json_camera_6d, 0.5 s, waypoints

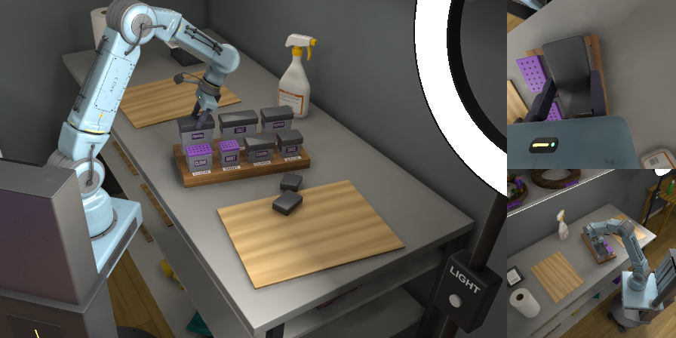R -180 -166 1562, -47 78 40, -30 -57 76, 53. Base. Camera 936, 3 -81 -59
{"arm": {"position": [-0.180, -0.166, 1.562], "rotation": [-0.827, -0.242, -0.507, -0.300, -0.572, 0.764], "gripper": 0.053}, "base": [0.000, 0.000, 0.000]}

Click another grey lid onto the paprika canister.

{"arm": {"position": [-0.181, -0.150, 1.574], "rotation": [-0.827, -0.243, -0.507, -0.300, -0.571, 0.764], "gripper": 0.044}, "base": [0.000, 0.000, 0.000]}
